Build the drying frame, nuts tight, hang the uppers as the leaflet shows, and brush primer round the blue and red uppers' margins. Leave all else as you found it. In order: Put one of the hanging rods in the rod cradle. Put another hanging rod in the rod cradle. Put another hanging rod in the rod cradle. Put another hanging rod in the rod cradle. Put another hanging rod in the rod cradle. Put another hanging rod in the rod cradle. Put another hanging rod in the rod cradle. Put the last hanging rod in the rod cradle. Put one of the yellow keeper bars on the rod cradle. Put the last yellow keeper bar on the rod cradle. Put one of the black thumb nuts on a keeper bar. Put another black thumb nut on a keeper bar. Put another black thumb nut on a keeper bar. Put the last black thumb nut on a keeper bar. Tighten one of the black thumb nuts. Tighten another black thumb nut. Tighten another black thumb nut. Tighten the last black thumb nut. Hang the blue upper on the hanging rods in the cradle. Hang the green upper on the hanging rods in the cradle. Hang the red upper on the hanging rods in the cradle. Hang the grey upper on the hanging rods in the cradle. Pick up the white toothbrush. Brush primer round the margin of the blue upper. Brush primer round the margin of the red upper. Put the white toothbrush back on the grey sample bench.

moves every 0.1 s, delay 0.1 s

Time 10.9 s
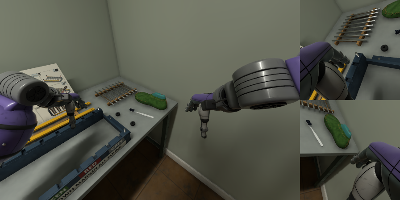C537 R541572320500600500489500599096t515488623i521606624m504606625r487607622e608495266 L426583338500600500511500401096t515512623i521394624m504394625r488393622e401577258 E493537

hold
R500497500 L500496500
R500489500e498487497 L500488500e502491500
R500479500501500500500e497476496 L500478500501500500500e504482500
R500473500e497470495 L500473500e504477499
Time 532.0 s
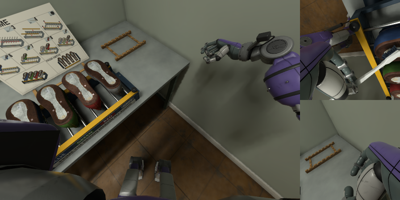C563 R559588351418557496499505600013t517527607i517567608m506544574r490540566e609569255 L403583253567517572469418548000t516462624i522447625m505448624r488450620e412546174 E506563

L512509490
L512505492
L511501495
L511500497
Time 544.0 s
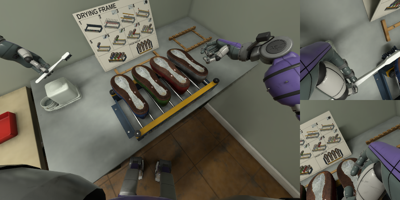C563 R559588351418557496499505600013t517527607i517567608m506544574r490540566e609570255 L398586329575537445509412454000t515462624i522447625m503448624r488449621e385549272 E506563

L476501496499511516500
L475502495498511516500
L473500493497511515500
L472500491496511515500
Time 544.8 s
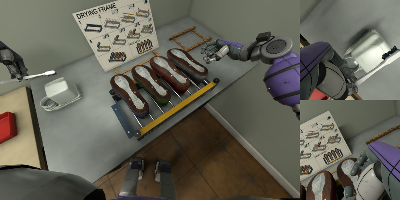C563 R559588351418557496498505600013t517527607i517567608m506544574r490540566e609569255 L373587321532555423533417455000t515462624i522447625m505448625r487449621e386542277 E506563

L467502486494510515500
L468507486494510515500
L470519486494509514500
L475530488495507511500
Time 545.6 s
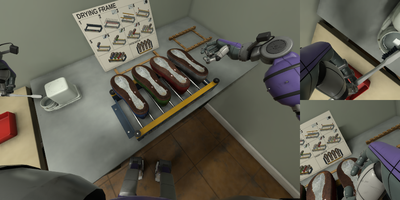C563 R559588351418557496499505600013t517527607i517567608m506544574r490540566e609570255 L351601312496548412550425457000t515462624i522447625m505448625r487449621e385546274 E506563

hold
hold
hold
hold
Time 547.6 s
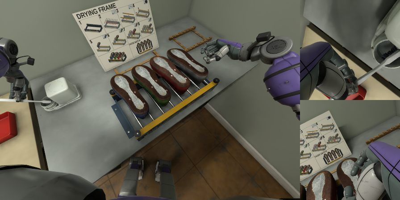C563 R559588351418557496498505600013t517527607i517567608m506544574r490540566e609569255 L352611311495547412550425457000t516462624i522447625m505448625r487449621e387550276 E506563

L497481499
L499493500
hold
hold
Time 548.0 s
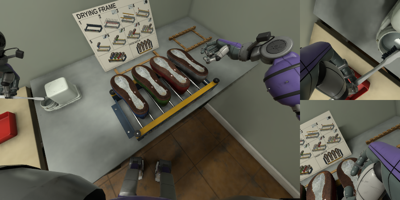C563 R559588351418557496498505600013t517527607i517567608m506544574r490540566e609570255 L351603311495547412550425457000t516462624i522447625m505448624r487449621e385547274 E506563

R511500499 L504491507499504499500e501494504
R523500498 L508482514498510498500
R534500497 L512476518497515498500
R537500496 L515476519496517498500
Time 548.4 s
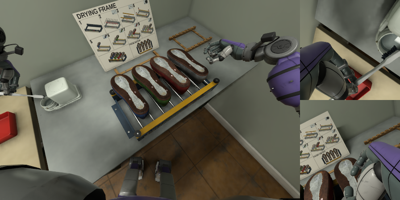C563 R563588351418558496499505600013t517527607i517567608m506544574r490540566e610569255 L352600314489546412546424455000t516462624i522447625m505448624r487449621e386545276 E506563

R534500497 L515475519496518497500
R526500498 L515475519496519497500
R515499499 L515476519496519497500
R505500499 L516478518496519496500
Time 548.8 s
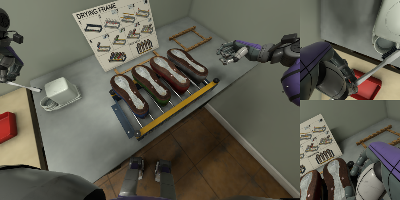C563 R577588349418557496499505600013t517527607i517567608m506544574r490540566e611567253 L358589322468542415530420448000t516462624i522447625m505448624r487449621e387543279 E506563

L516480518496519496500
L517481518497519497500
L518482519496519497500
L518484518496519497500
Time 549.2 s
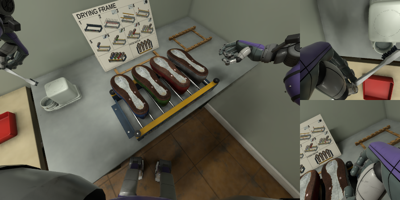C563 R578588349418557496498505600013t517527607i517567608m506544574r490540566e612567253 L364580331447540426511416447000t516462624i522447625m505448624r487449621e389541282 E506563

L519486518496519497500
L519488517497518497500
L519490517497518497500t503466482i497524486r501506497
L520491518497519497500
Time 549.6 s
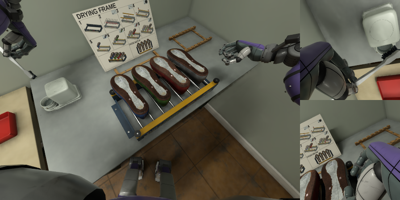C563 R578588349418557496498505600013t517527607i517567608m506544574r490540566e612567253 L371573339429539441493413451000t516462624i522447625m505448624r487449621e392540286 E506563

L520493517496519498500
L522493517497519498500m499507497
L522494517497519497500
L523494516497519497500
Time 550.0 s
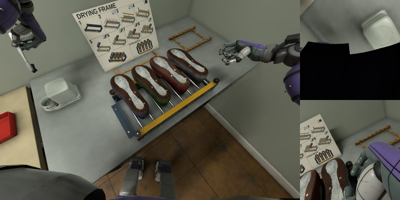C563 R578588349418557496498505600013t517527607i517567608m506544574r490540566e612567253 L380570347417540461477412460000t516462624i521447625m505448624r488450621e394539290 E506563

L524494516497519497500
L524495515497519498500m501506497e506495507
L525496515498519498500
L526495515498519497500
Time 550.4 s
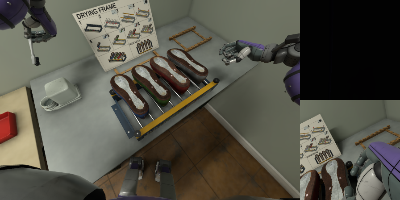C563 R578588349418557496498505600013t517527607i517567608m506544574r490540566e612567253 L390568355411542484463411473000t516462624i521447625m504449625r488450621e397538293 E506563

L526496514497519497500
L526496514498519498500
L527497513498520498500
L528498513498520497500
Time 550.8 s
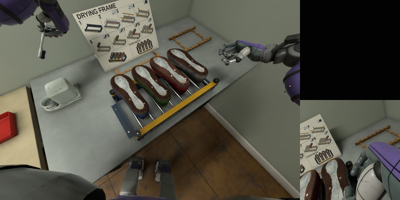C563 R578589349418557496498505600013t517527607i517567608m506544574r490540566e612567253 L401566362411545509454412488000t516462624i521447625m504448625r488450621e400538296 E506563

L528498512498519497500
L530497511499519498500
L531497510499519498500
L530498509499519497500
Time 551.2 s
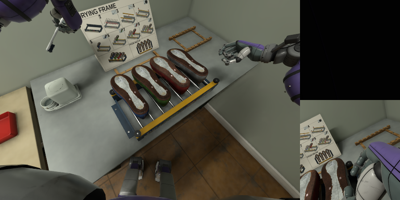C563 R578589349418557496498505600013t517527607i517567608m506544574r490540566e612567253 L414565368419548533450413504000t516462624i521447625m504448625r488450621e403538299 E506563

L531499509499520497500
L532499508500519498500
L533499506500519498500t501465482
L534498506500520497500
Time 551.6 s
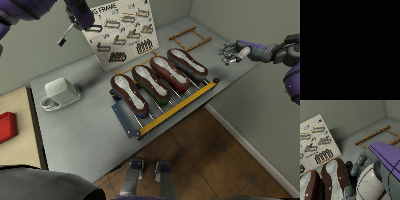C563 R578589349418557496498505600013t517527607i517567608m506544574r490540566e612567253 L428565373433551554450415519000t516462624i521447625m504448625r488450621e406538301 E506563

L534499505500519497500
L535499505501519497500
L535499504501520497500e506499504
L535498503501520497500
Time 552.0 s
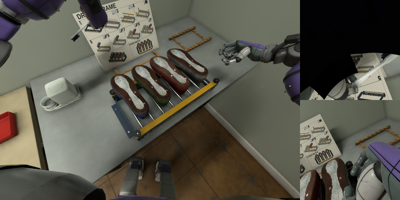C563 R578589349418557496498505600013t517527607i517567608m506544574r490540566e612567253 L444564376453553571455417533000t516462624i521448625m504448625r488450621e410539303 E506563

L536497502502519497500
L535498501502519496500
L535497500502519496500
L536496498502519496500
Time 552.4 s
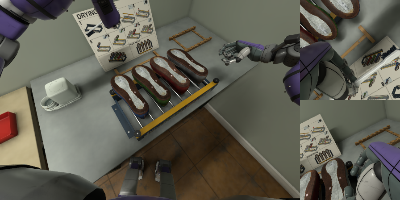C563 R578589349418557496498505600013t517527607i517567608m506544574r490540566e612567253 L460563377479553582462418543000t516462624i521448625m504448625r488450621e413539305 E506563

L536494497503519495500
L536494496504519495500
L536494494504518495500
L537493492504518494500
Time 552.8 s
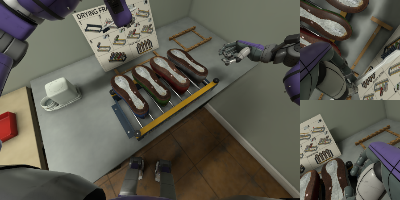C563 R578589349418557496498505600013t517527607i517567608m506544574r490540566e612567253 L477561376506550586470418549000t516462624i521448625m504448625r488450621e416541307 E506563

L538491491504518494500
L537491491505518494500
L537493490505519493500
L537494490505519493500
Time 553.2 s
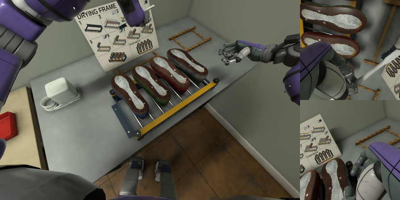C563 R578589349418557496498505600013t517527607i517567608m506544574r490540566e612567253 L494557372533543584476418551000t516462624i521448625m504448625r488450621e420542308 E506563

L537497491505518494500
L537503492505517494500
L535517492504517494500
L530531493503515495500e508520498
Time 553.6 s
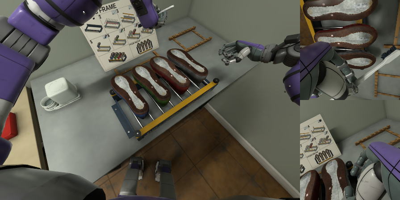C563 R578589349418557496498505600013t517527607i517567608m506544574r490540566e612567253 L511556368558533574482416551000t516462624i521448625m504448625r488450621e425546309 E506563

L519545495502509497500e503524494
L507550498501503498500e498525490
L501548499501501499500
L499541500
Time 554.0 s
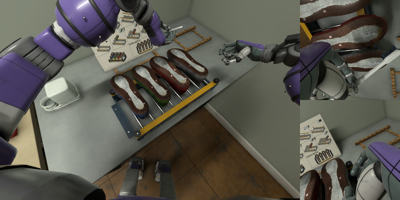C563 R578588349418557496498505600013t517527607i517567608m506544574r490540566e612567253 L521572365570527566485415551000t516462624i521448625m504448625r488450621e426555307 E506563

L499522500
L500508500
hold
hold
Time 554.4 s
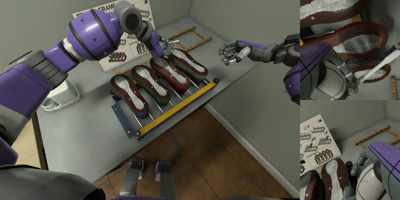C563 R578589349418557496498505600013t517527607i517567608m506544574r490540566e612567253 L520583365570526566485415550000t516462624i521448625m504448625r488450621e426561304 E506563

L500505499
L501512498
L504518494
L507521490
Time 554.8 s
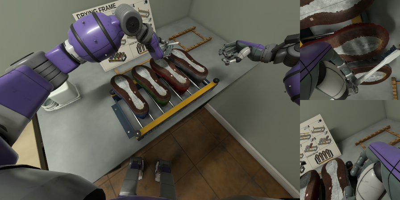C563 R578589349418557496498505600013t517527607i517567608m506544574r490540566e612567253 L521586365570527566485415550000t516462624i521448625m504448625r488450621e426562304 E506563

L508520487
L507515487
L501510487
L493505488
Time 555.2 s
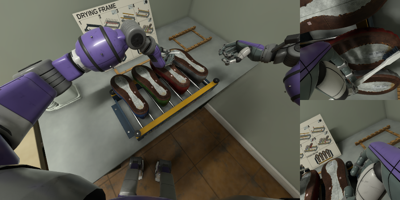C563 R578589349418557496498505600013t517527607i517567608m506544574r490540566e612567253 L523594360570526566485415550000t515463624i521448625m504448625r487449621e427566302 E506563

L491501486499500500500
L493498483t503464481i498522488m501507496
L497497479
L500496476
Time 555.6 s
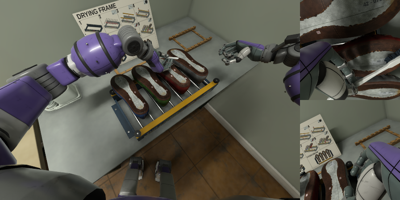C563 R578589349418557496498505600013t517527607i517567608m506544574r490540566e612567253 L521595354570527566485415550000t514463624i521449624m504448625r487448621e422567299 E506563

L504496477
L508497477
L514497477
L519497476
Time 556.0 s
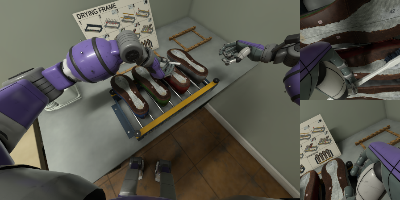C563 R578589349418557496498505600013t517527607i517567608m506544574r490540566e612567253 L522593344570527566485415550000t514463624i520449624m505448625r487448622e420568297 E506563

L522498478
L525498479
L525499480
L524500478
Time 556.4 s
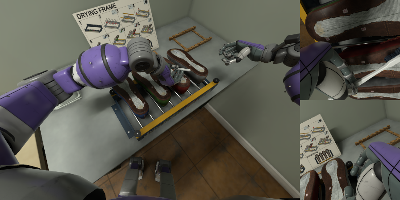C563 R578589349418557496498505600013t517527607i517567608m506544574r490540566e612567253 L531592335570527566485415550000t514463624i520449624m505448625r487448622e427571298 E506563

L523500477
L522499476t504464481i499521489m500508496r502508496
L520498474
L518497472
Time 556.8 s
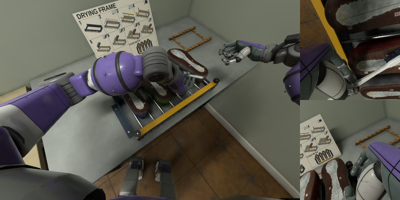C563 R578589349418557496498505600013t517527607i517567608m506544574r490540566e612567253 L541592325570527566485415550000t514463624i520449624m505448625r487448622e436575299 E506563

L517497473
L518496476
L517497480
L514498485
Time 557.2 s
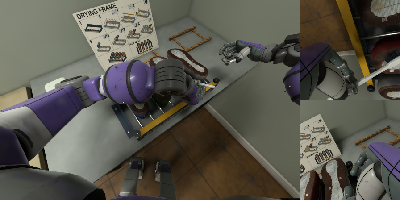C563 R578589349418557496498505600013t517527607i517567608m506544574r490540566e612567253 L549590313570527566485415550000t514463624i520449624m505448625r488447622e446578298 E506563

L512499490
L512499494
L513499496
L514497497
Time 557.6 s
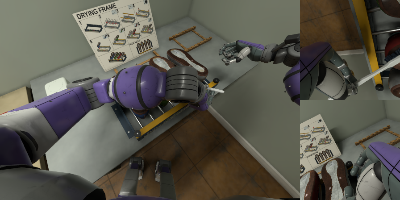C563 R578589349418557496498505600013t517527607i517567608m506544574r490540566e612567253 L554590309570527566485415550000t514463624i520449624m505448625r488447622e452578298 E506563

L510483498e515496503
L504472498
L501478498
Lt504464481r500504498
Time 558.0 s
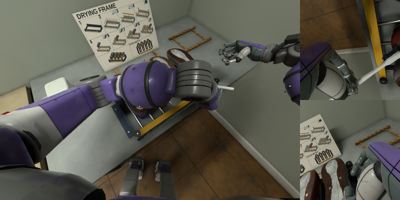C563 R578589349418557496498505600013t517527607i517567608m506544574r490540566e612567253 L558583307570527566485415550000t515463624i520448625m505448625r488450621e458576300 E506563

L500499500
hold
L498499503
L488498517
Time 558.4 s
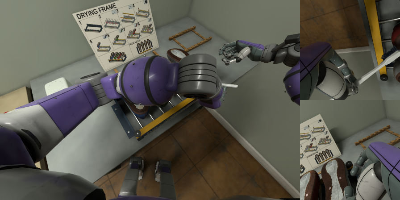C563 R578588349418557496498505600013t517527607i517567608m506544574r490540566e612567253 L558581307570527566485415550000t516463624i520448625m505449625r488450620e459575300 E506563

L477496531
L471499538
L471502538
L472503539
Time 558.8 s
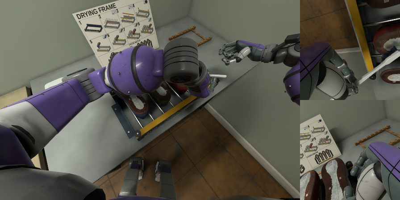C563 R578588349418557496498505600013t517527607i517567608m506544574r490540566e612567253 L550580318570527566485415550000t516463624i520448625m505449625r488450620e449573302 E506563

L472504538e471494498
L471504539e473495497
L471504539
L471504538
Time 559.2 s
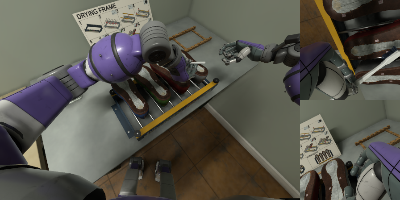C563 R578589349418557496499505600013t517527607i517567608m506544574r490540566e612567253 L538582335570527566485415551000t516463624i520448625m505449625r488450620e436570302 E506563

L471504539
L471503539
L471504538
L475507533
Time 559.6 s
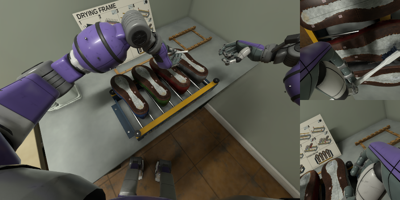C563 R578589349418557496499505600013t517527607i517567608m506544574r490540566e612567253 L526583352570527566485415551000t516463624i520448625m505449625r488450620e427566302 E506563

L482511525
L492517509
L502521495
L508520487
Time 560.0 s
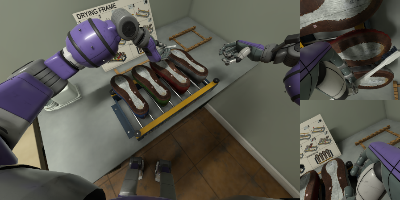C563 R578589349418557496499505600013t517527607i517567608m506544574r490540566e612567253 L518588362570527566485415551000t516463624i520448625m505449625r488450620e424566301 E506563

L510516488
L510510496
L512506503
L515502504r502507497
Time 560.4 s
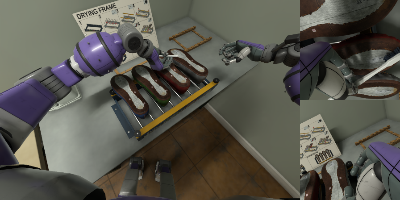C563 R578589349418557496498505600013t517527607i517567608m506544574r490540566e612567253 L521595358570527566485415550000t515463624i520448625m505448625r487448621e426570299 E506563

L518499501
L520497497500500500500
L523496493
L524496488
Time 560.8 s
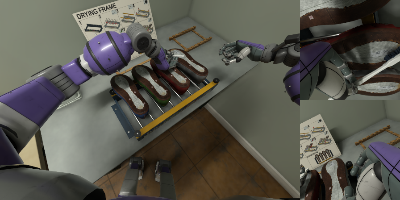C563 R578589349418557496498505600013t517527607i517567608m506544574r490540566e612567253 L529595359570527566486415550000t515463624i521449625m505448625r488447622e432570301 E506563

L522497484
L520498480
L519498476
L516498473i499520489
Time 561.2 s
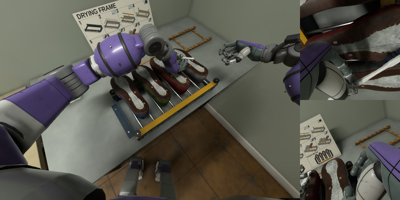C563 R578589349418557496498505600013t517527607i517567608m506544574r490540566e612567253 L538593352570527566486414550000t515463624i521449625m505448625r488447622e438571302 E506563

L515498470
L513498471
L513499470
L515500471
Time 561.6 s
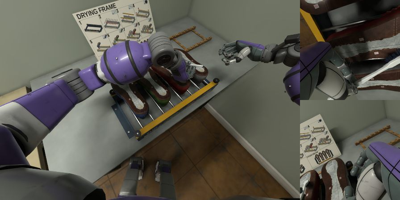C563 R578589349418557496498505600013t517527607i517567608m506544574r490540566e612567253 L545592340570527566486414550000t515463624i520449625m505448625r488447622e442574301 E506563

L517500473e516510495
L520498475e519509495
L521497475
L520496474
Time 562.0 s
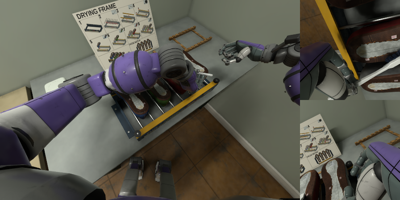C563 R578589349418557496498506600013t517527607i517567608m506544574r490540566e612567253 L552592328570527566486415550000t515463624i520449624m505448625r488447622e448577299 E506563

L516497474
L512497478t506463480i499519490r501509495
L508499482
L504499485
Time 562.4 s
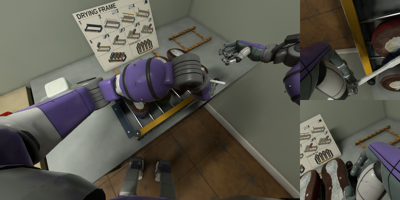C563 R578589349418557496498505600013t517527607i517567608m506544574r490540566e612567253 L559590318570527566486414550000t515463624i520449624m505448625r488447622e456579298 E506563

L502499486r500508496
L500499486
L498497486
L499483490
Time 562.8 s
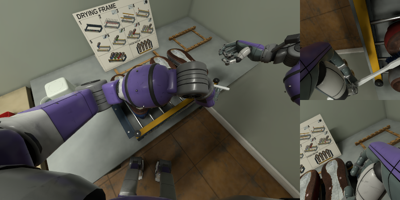C563 R578589349418557496498505600013t517527607i517567608m506544574r490540566e612567253 L560590312570527566486414550000t515463624i521449625m505448625r487447621e458580297 E506563

L501471495
L502478498
L501492500
hold
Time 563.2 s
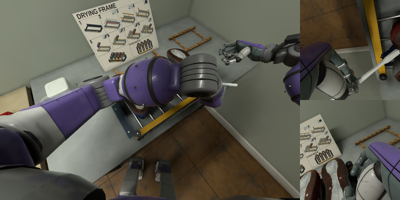C563 R578589349418557496498505600013t517527607i517567608m506544574r490540566e612567253 L560582309570527566486415550000t517462624i521447625m505448625r488451620e461577299 E506563

hold
L490498505499496501500i498522489r501504498
L479497512498491502500e491501500
L471499521497486503500e488501500
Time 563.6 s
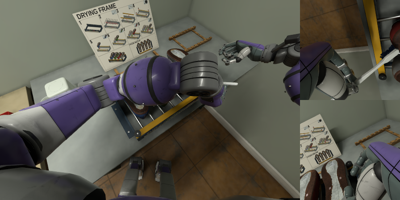C563 R578589349418557496498505600013t517527607i517567608m506544574r490540566e612567253 L558581310568528568485415550000t517462624i521447625m505448625r488451620e460577299 E506563

L467502528496483504500t503465481i498523488r501503499e486500501
L466503531496482505500e486498502
L466504532496481505500e486495504
L466504532496481505500e483487510
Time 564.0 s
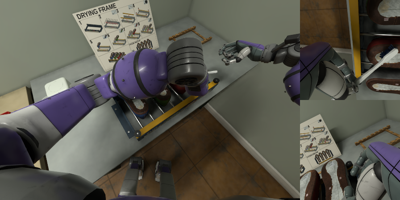C563 R578589349418557496498505600013t517527607i517567608m506544574r490540566e612567253 L544582321550535579478417551000t517462624i521446625m505448625r488451620e454577299 E506563

L466504532496481505500e483486511
L466503533496481505500
L466503532496481504500
L466504531496481504500
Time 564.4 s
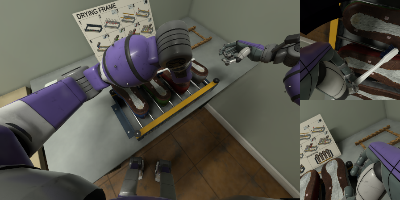C563 R578589349418557496498506600013t517527607i517567608m506544574r490540566e612567253 L529583335523543587470418548000t517462624i521446625m505448625r489450620e448572303 E506563

L466504530496481505500
L465503529497481504500
L464503527497481504500
L463503522497481504500
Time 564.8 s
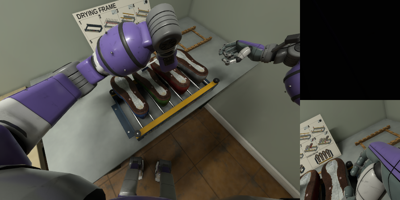C563 R578588349418557496499505600013t517527607i517567608m506544574r490540566e612567253 L512585348496548587462418543000t517462624i521446625m505448625r489450620e444569304 E506563

L462503519497481503500
L461503517498481503500
L460502515499481503500
L458502512499481503500
